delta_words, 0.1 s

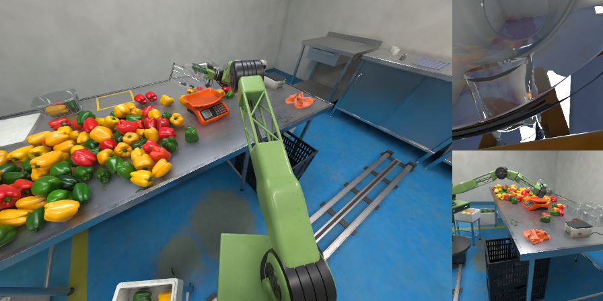R -213 329 1023, -89 -40 -20, 23 -2 -97, 21. Base. Camera 1449, 0 73 68, 100 0 0

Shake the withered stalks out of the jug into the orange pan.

R left 2 up 10 near 1 tipleft 4 close 19 B500500500
